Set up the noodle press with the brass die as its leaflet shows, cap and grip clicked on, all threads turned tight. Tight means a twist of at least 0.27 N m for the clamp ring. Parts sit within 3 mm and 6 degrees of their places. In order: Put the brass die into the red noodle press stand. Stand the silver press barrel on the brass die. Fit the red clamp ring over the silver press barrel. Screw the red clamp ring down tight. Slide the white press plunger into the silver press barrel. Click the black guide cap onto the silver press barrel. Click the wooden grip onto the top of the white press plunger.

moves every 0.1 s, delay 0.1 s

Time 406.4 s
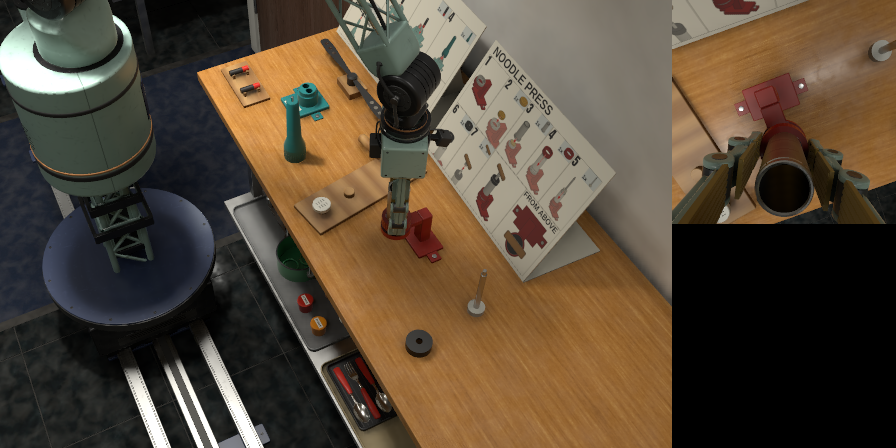C551 R528826524500600500489500401058e461653565

R500500500500516500500
hold
hold
R500500500500500500510
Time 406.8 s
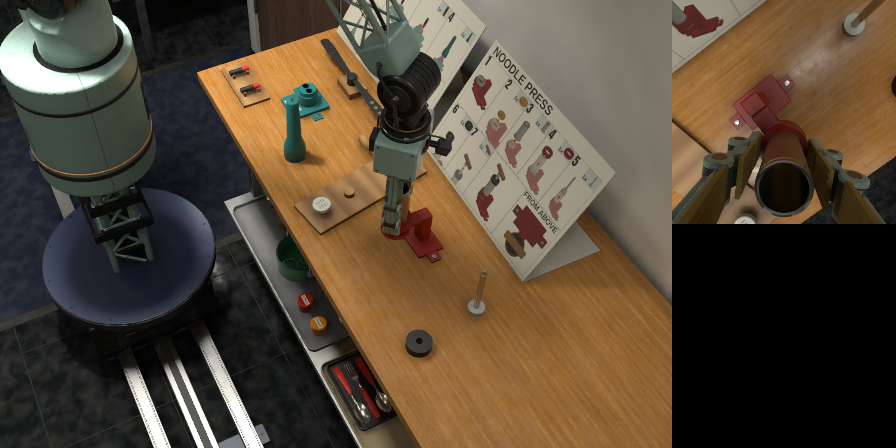C551 R528826524500600500468500405058e461653564

hold
hold
hold
R500500500500498500500
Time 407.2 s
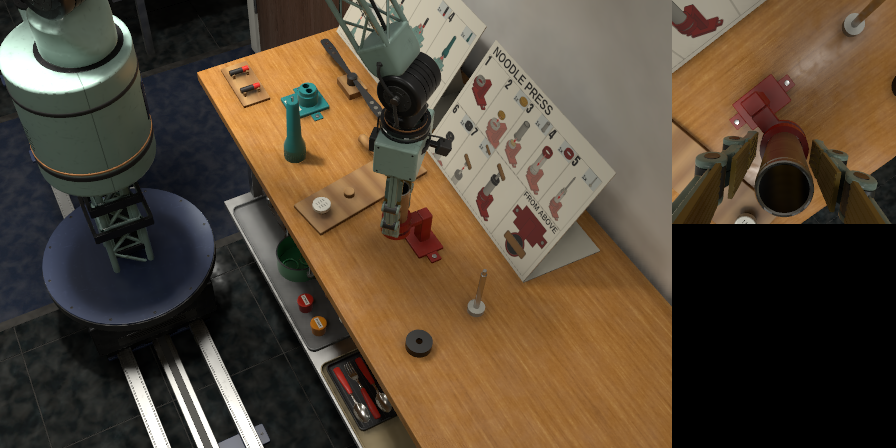C551 R528826524500600500468500405068e461653564

R500500500500485500500
R500500500500469500500
R500500500500461500500
R500500500500460500500
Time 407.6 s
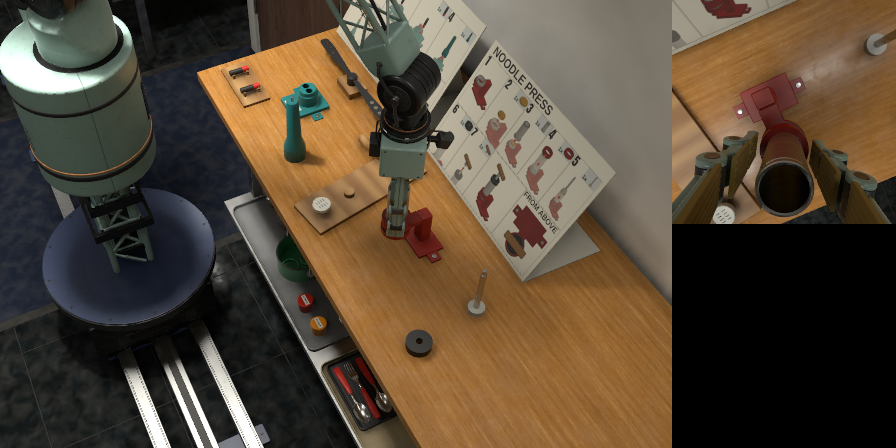C551 R528826524500600500498500400068e461653565

R500500500501460500500
R500500500501460500500
R500500500500461500500
R501500500500461499500
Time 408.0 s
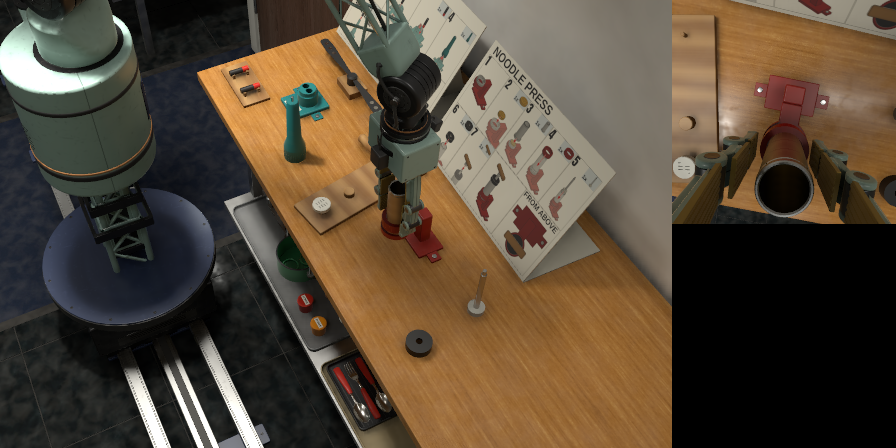C551 R528826524500600500556500417068e461653564

R501500500500461500500
R500500500500461500500
R500500501500460500500
R499499500500460500500
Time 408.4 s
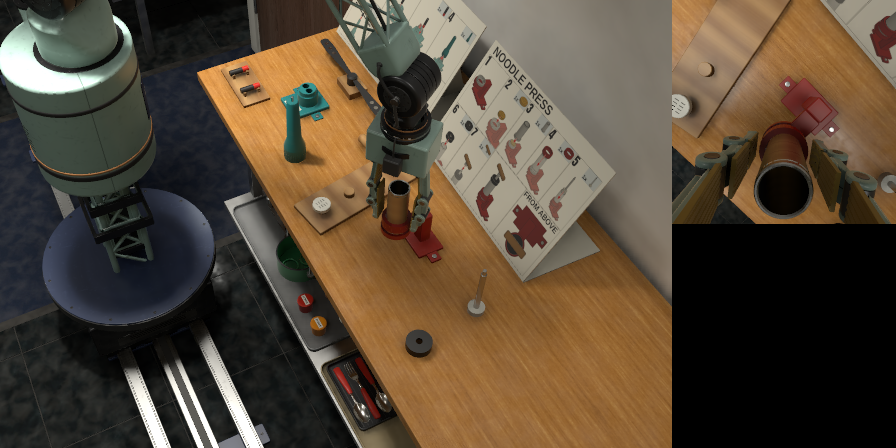C551 R528826525500600500596500472068e461653565

R500500500500461500500
R500500500500461500500
R500500500500461500500
R500499500500461500500
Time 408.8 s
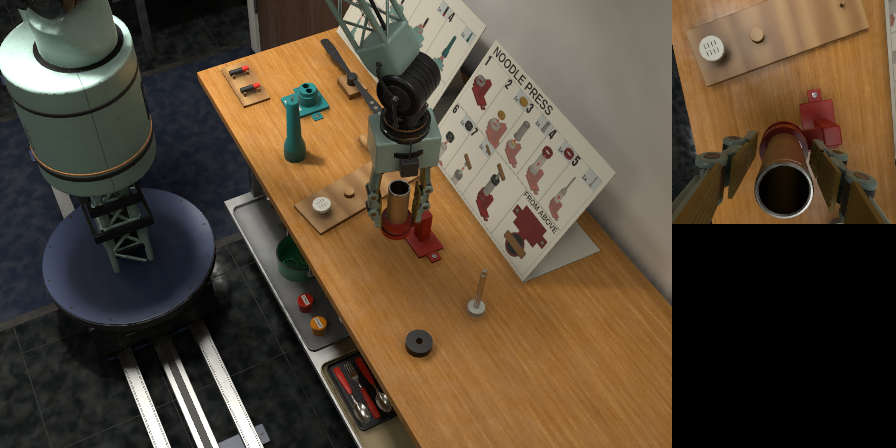C551 R528826525500600500597500524068e461653565

R500500500500460500500
R500500500500461500500
R500500500500461500500
R500499500500461500500
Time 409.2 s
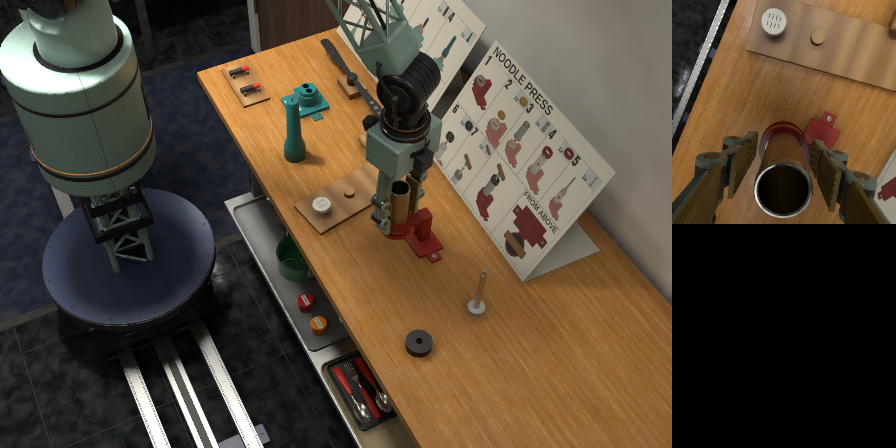C551 R528826525500600500566500575068e460653565

R500500500500461500500
R500500500500460500500
R500500500500460500500
R500500500500461500500
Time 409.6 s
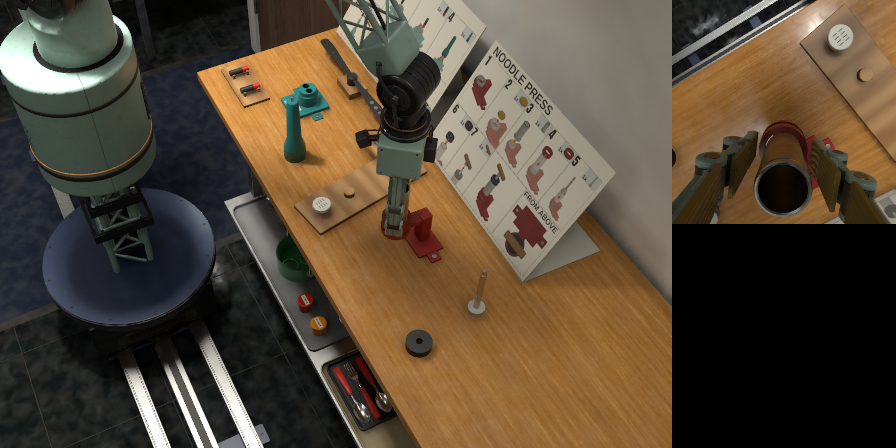C551 R528826525500600500511500599068e460653565

R500500500500461500500
R500500500500461500500
R500500500500461500500
R500500499500461500500
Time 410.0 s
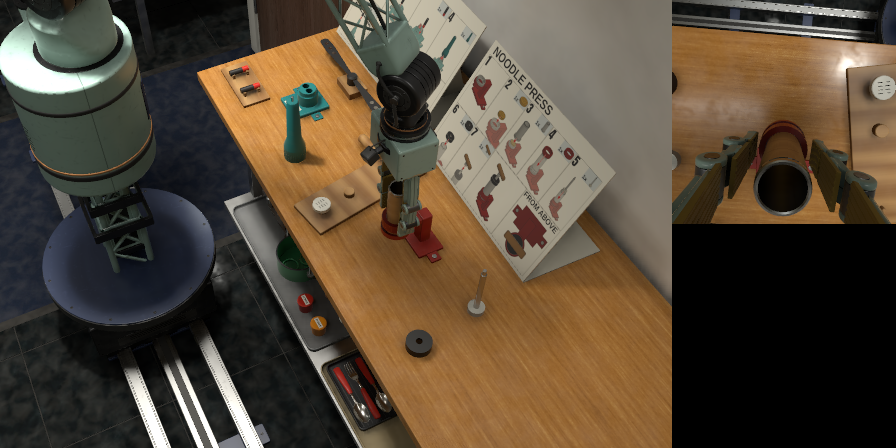C551 R528826525500600500453500588068e460653565

R500500500500460500500
R500499500500466500500
R500499500500481500500
hold
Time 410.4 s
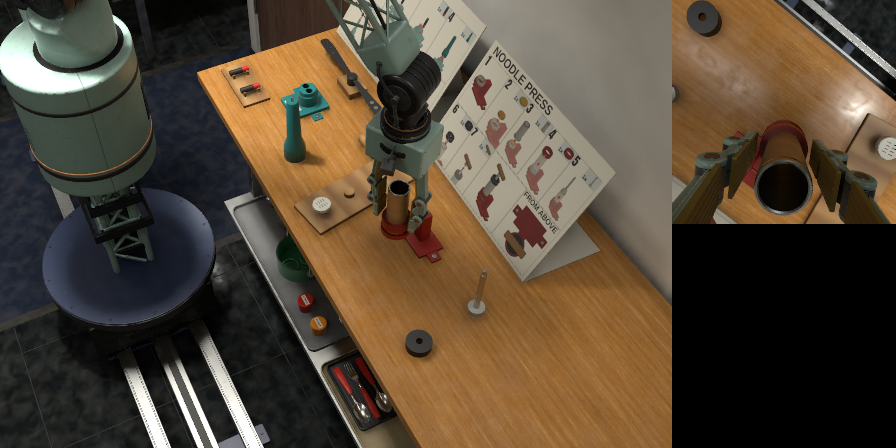C551 R528825525500600500414500552068e460653565

hold
R500501500500501500477
hold
R500500500500500500500
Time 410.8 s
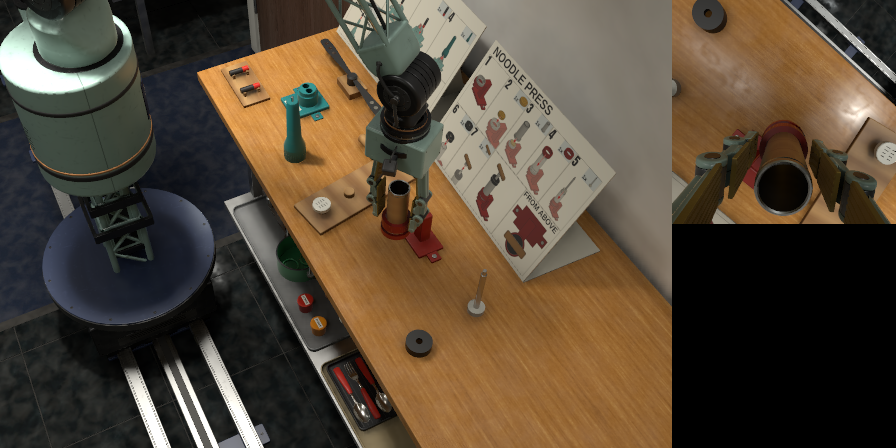C551 R528826525500600500414500551063e460653564

hold
hold
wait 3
R500500500500517500500
R500500500500534500500
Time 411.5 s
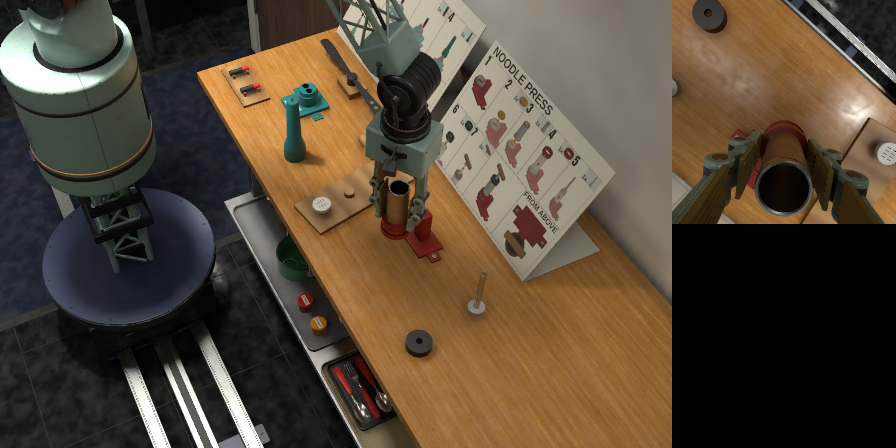C551 R528826524500600500414500551057e460653564

R500500500500539500500
R500500500500539500500
R500500500500539500500
R499500500500539500500
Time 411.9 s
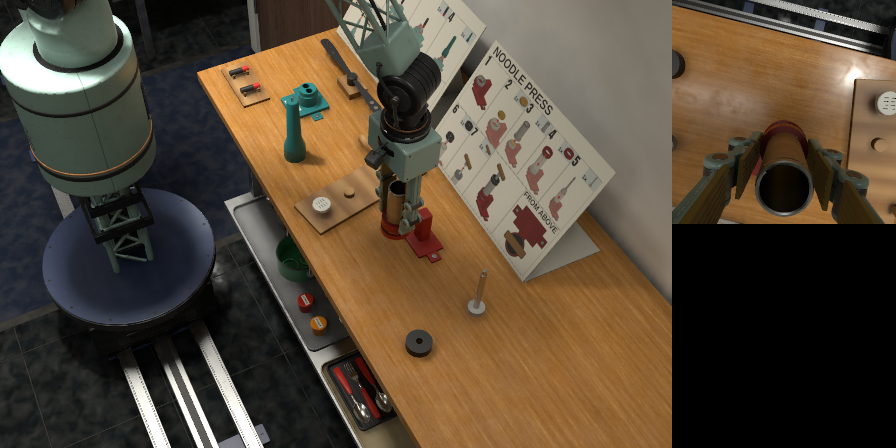C551 R528826524500600500453500588057e460653564

R499500500500539500500
R499500501500539500500
R500500501500540500500
R500500501500539500500
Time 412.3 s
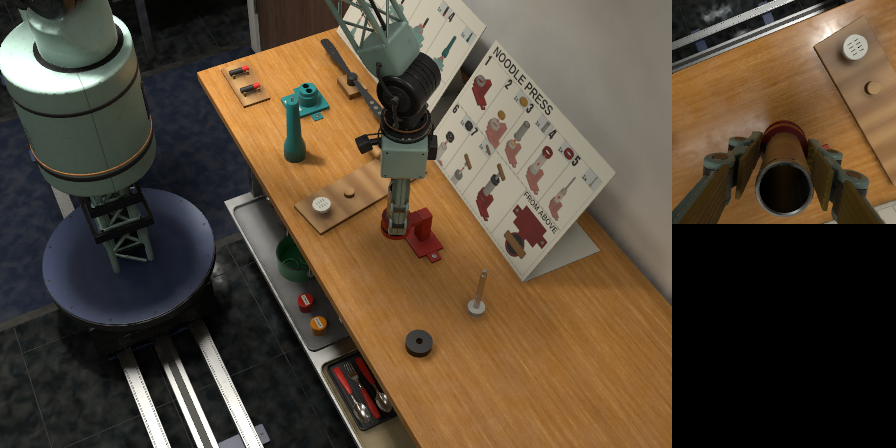C551 R528826524500600500512500599057e460653564

R499500501500539500500
R499500501500539500500
R499500501500539500500
R500500501500539500500
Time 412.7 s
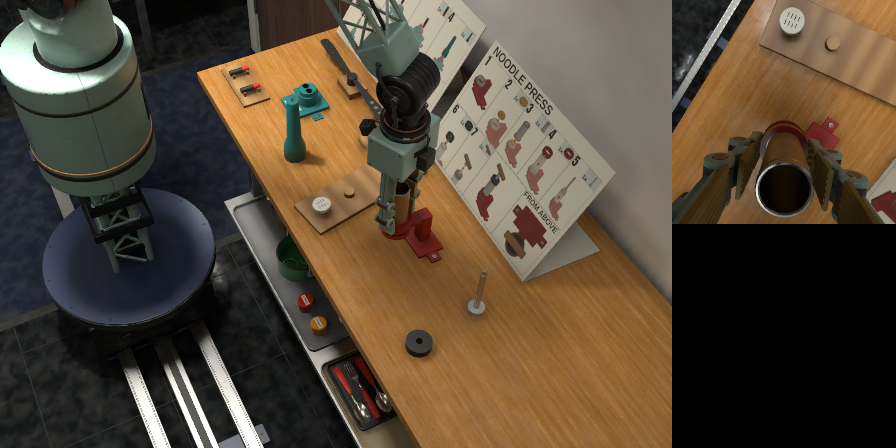C551 R528826524500600500566500575057e460653564

R500500501500539500500
R500500501500540500500
R500500501500540500500
R500500501501539500500
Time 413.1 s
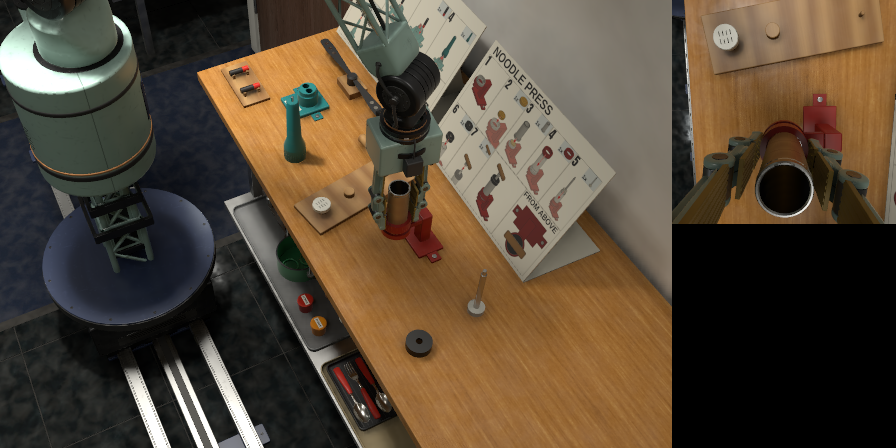C551 R528826524500600500597500524057e460653564

R500500501501539500500
R500500501501539500500
R500500501500539500500
R500500501500539500500
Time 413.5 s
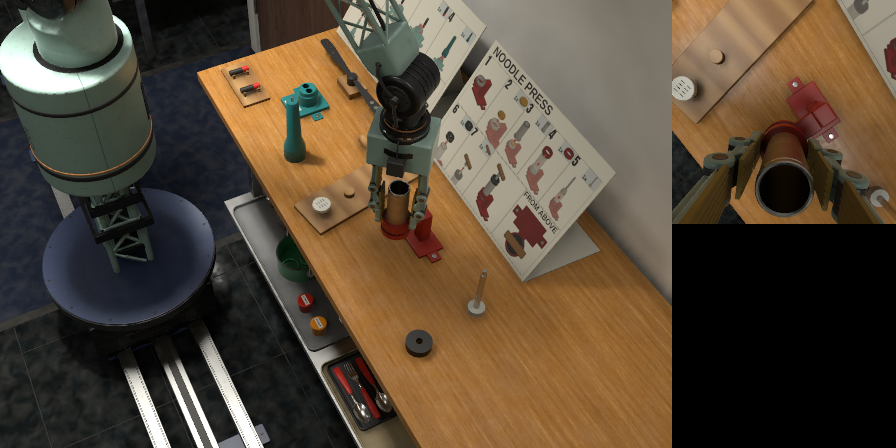C551 R528826524500600500594500465057e460653564

R500500501501540500500
R500500501501540500500
R500500501501539500500
R500500501500538500500
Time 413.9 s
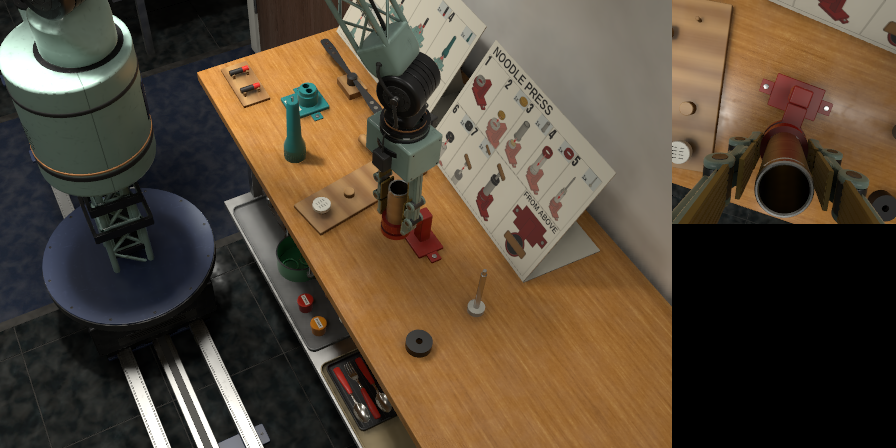C551 R528826524500600500557500418057e461653564

R500500501500533500500
R500500501500528500500
R500500500500526500500
R500500500500525500500
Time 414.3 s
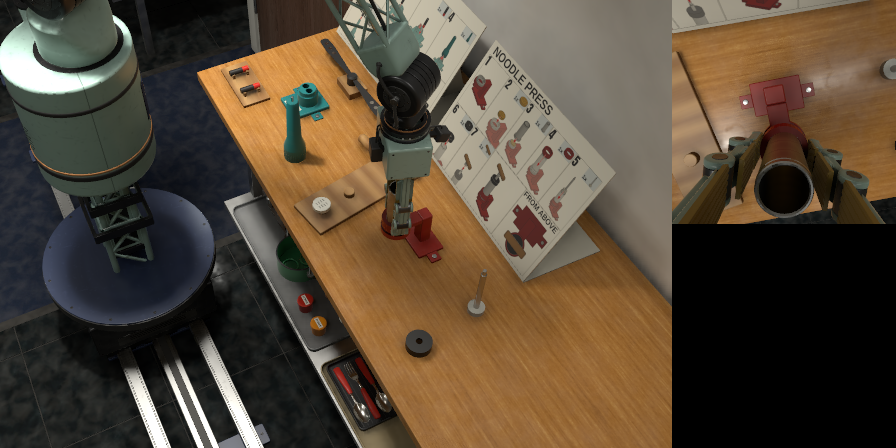C551 R528826524500600500509500400057e461653564

R500500501500525500500
R500500501500524500500
R500500501500517500500
hold
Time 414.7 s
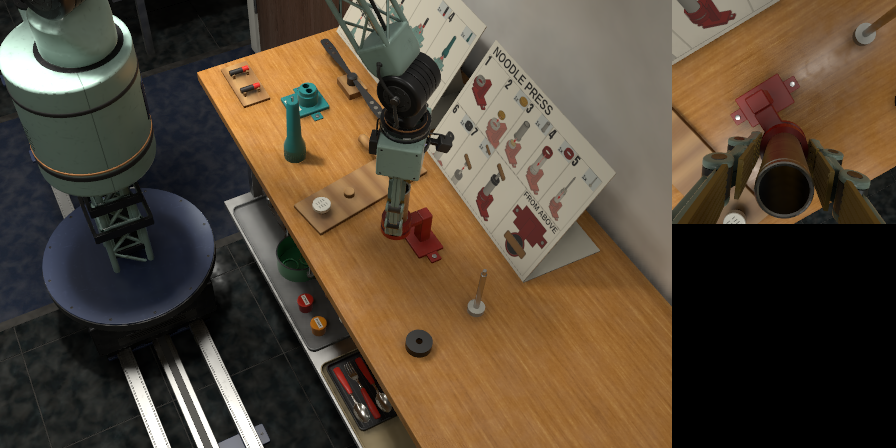C551 R528826524500600500475500403058e461653565

hold
R500500500501502500510
hold
hold
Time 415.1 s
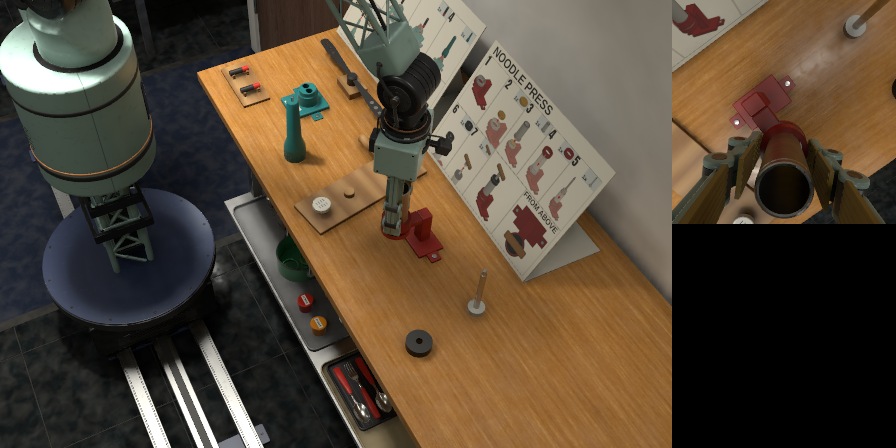C551 R528826524500600500469500405058e461653564

hold
hold
hold
R511487496
R523475491499500499476
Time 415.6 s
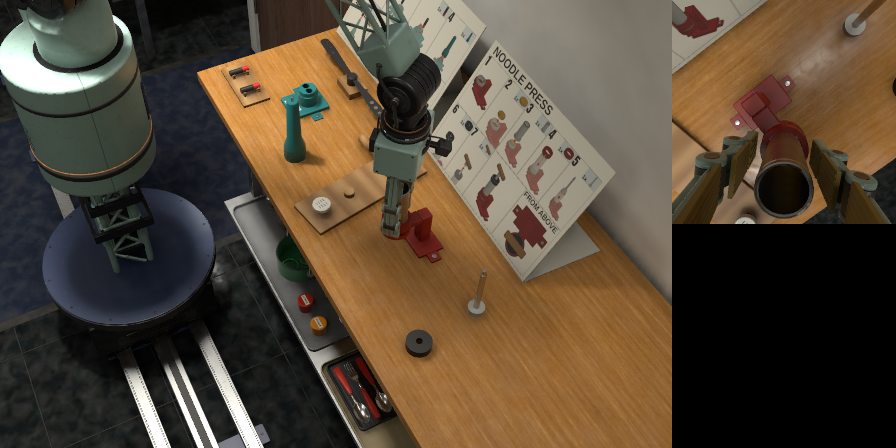C551 R528826524500600500468500405068e461653564

R529470486498499495500
R529474481497499489500
R522484476496498483500
R515495475494498478500
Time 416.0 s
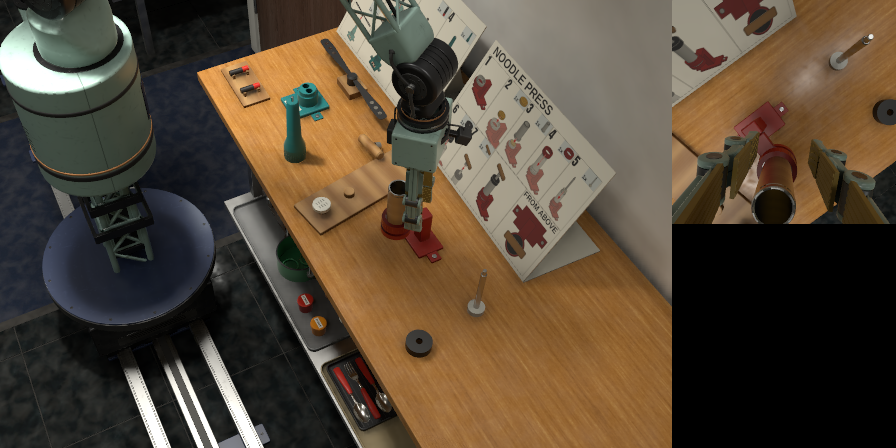C551 R539815519507600498469500405059e459651565

R508500479494499479500
R504500484495499483500
R503501489496499488500
R502501490497499491500
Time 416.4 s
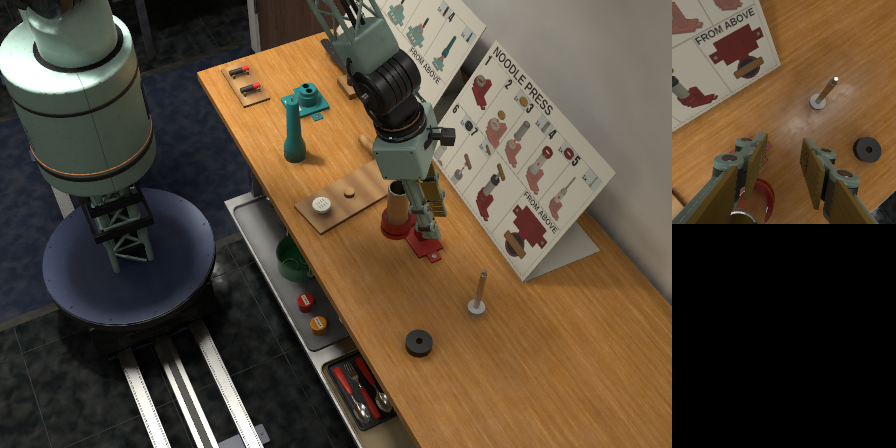C551 R544814510533594492471502404044e451646562

R502500493498500492500
R501500493498500493500
R501501495498500494500
R502500495499499495500
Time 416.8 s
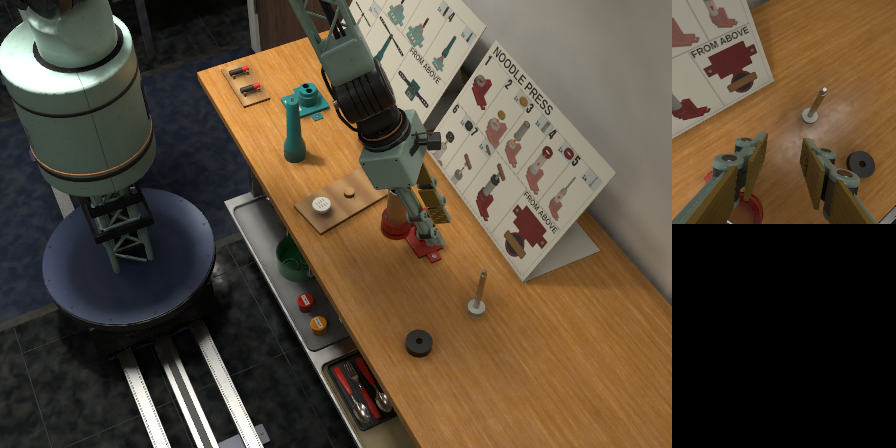C551 R545814507544589489472501404044e449646559

R502500495499499496500
R502500495499500495500
R502501496499500495500
R502501495498499495500
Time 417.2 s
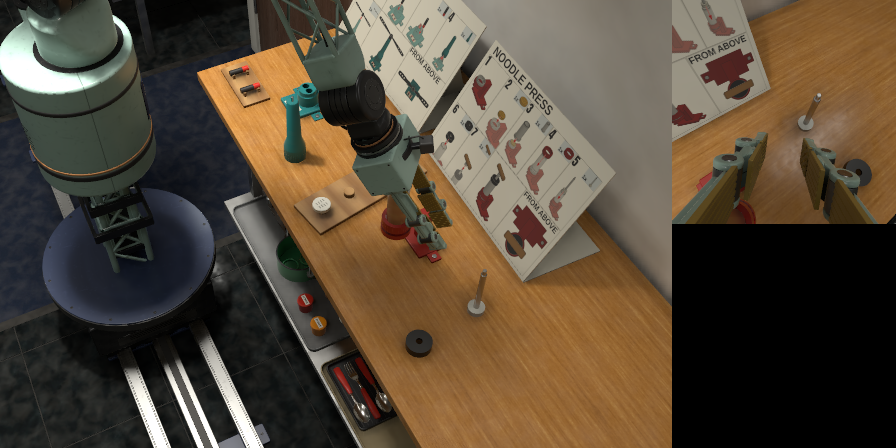C551 R545815505550586487472502404044e448646557

R502501495498499494500
R503500493498499492500
R504501489497499490500
R504502487497499488500
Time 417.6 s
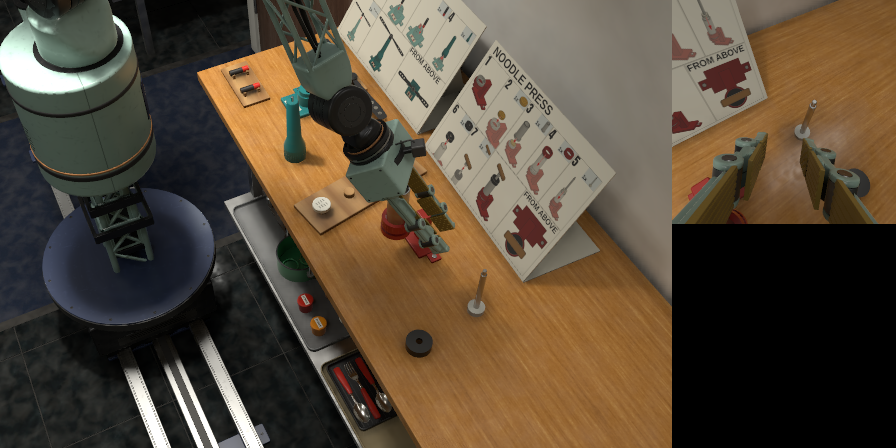C551 R546815503557581486474501404044e447648554

R506503484496499485500
R510505478494499480500
R514508475494499479500
R516510480495499484500
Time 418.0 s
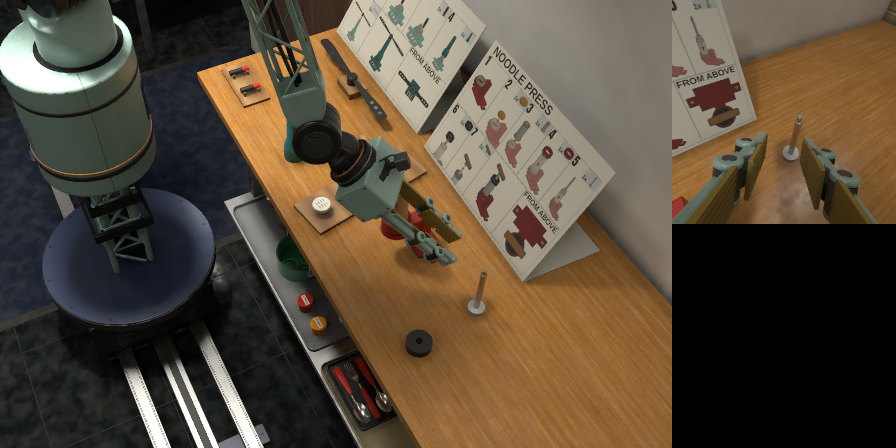C551 R549816496573566482475501403044e448655545

R515509490497499490500
R510505498
hold
R500499501
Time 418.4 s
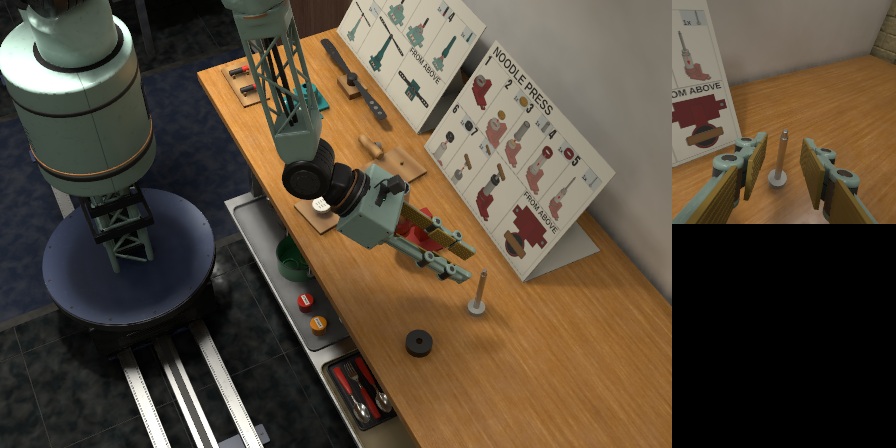C551 R555820490582554480476500403044e452665537

hold
hold
hold
R501500501
hold
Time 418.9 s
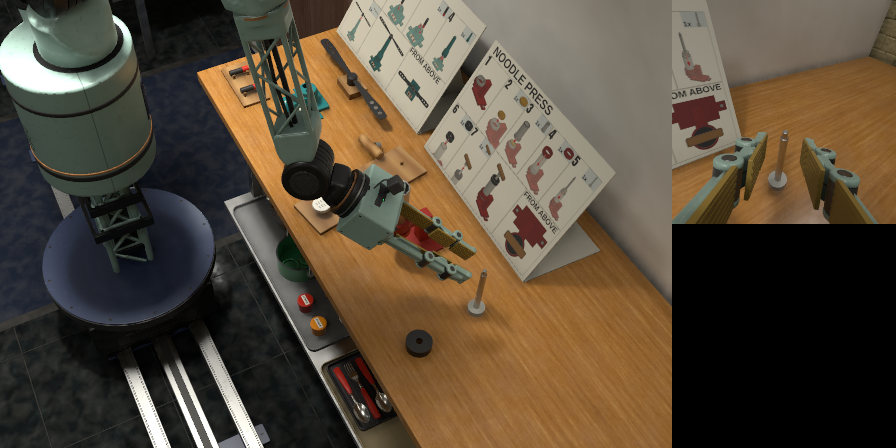C551 R555820490582553480476500403044e452666537

hold
hold
R507505497
R515509495
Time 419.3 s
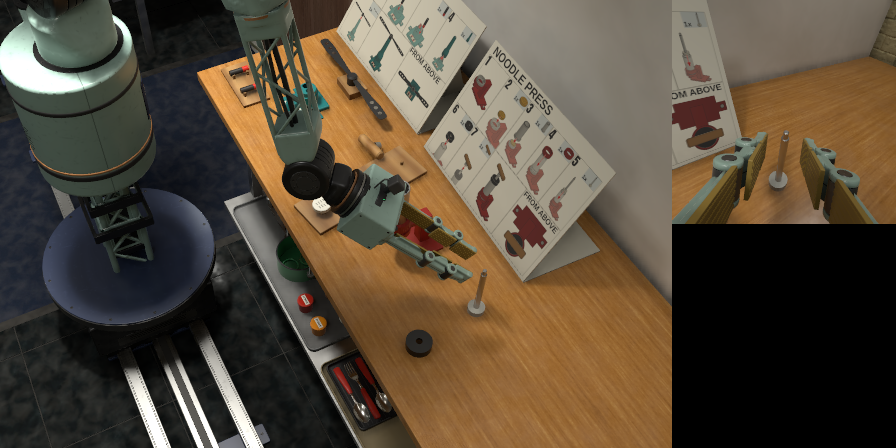C551 R555820490582553480476500403044e453666537

R519513495
R518511496
R514509497499500500500
R509507498
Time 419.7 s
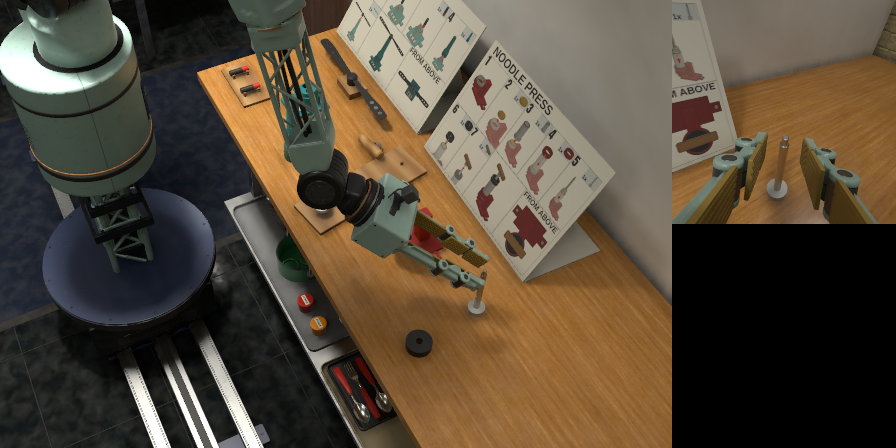C551 R563824488582553481477501403044e457671536

R504503498
hold
hold
R500500500500500500460
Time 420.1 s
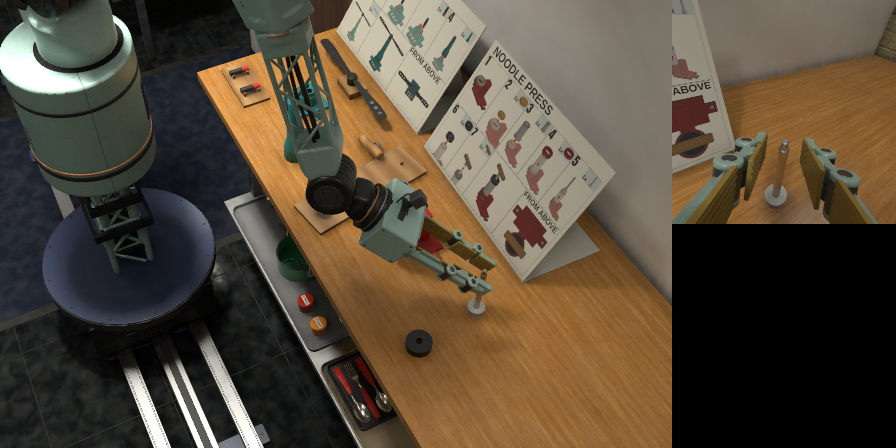C551 R565826487582553480477500403044e459674536

R500500500500500500460
R500500500500500500460
R500500500500500500460
R500500500
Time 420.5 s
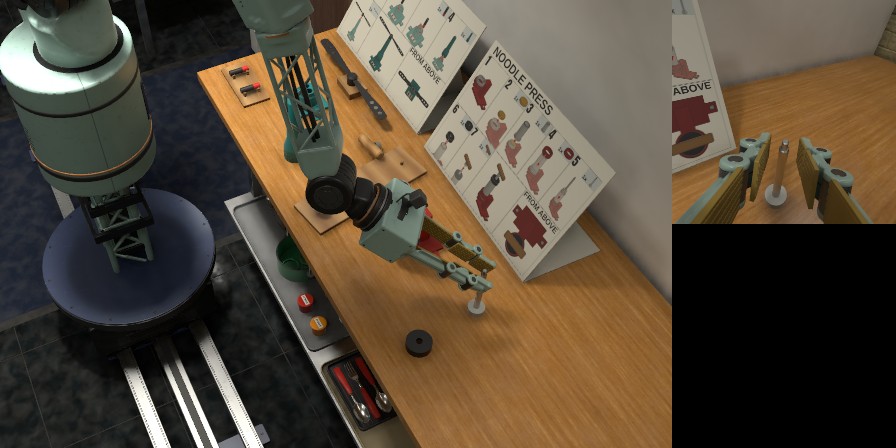C551 R565826487582553480477500403028e459674536

hold
hold
hold
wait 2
R498489502
